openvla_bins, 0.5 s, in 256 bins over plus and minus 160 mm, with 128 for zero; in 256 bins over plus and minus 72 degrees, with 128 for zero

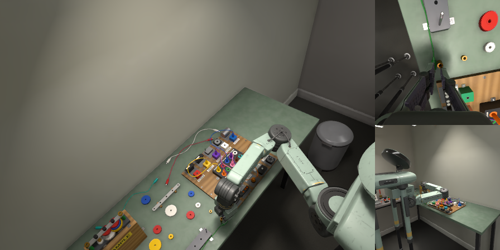R 163 399 1084, 9 66 75, -57 -58 58, 14. Base. Camera 1129, -14 -67 -73

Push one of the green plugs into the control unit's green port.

126 118 117 127 131 124 50 128 128 128
